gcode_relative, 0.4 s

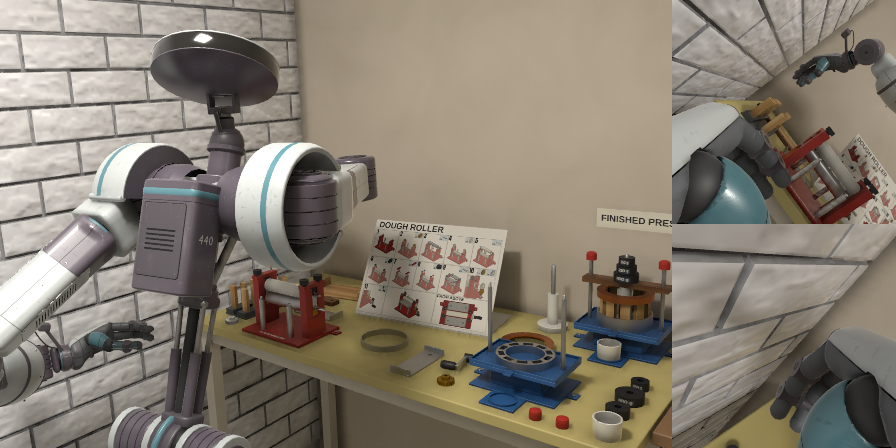R 772 397 198, -2 -2 -100, 96 29 -2, 35, tips 21 30 153, 34 86 154, 9 86 154. L 136 369 82, 46 -89 -4, -89 -46 -3, 60, tips 21 -18 153, 30 -98 155, 6 -98 154. Base. Camera -933 -864 675, 84 50 -20, 51 -86 -5

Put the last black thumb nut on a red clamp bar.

T1 G91 G1 X25.5 Y11.4 Z-93.8 A-0.1 B-0.1 C11.4 S35.4
